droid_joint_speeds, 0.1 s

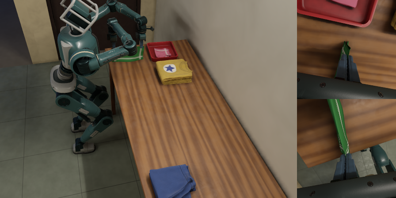R joints 100 -6 -84 100 -78 98 112, 283 98 121, 0 -8 -100, -8 -99 8, 2. L joints 109 25 -103 87 -71 84 55, 493 85 121, 0 -6 -100, -8 -100 6, 2. Torso joints 256. Base. Camera 34 -1677 1384, 21 67 -71, 97 -25 5

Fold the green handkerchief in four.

[0.35, 0.11, -0.23, 0.03, 0.42, 0.04, -0.11, 1.00, -0.05, -0.08, 0.14, -0.08, 0.11, -0.17, 0.07, 1.00, 0.001, 0.000, 0.000, 0.00]
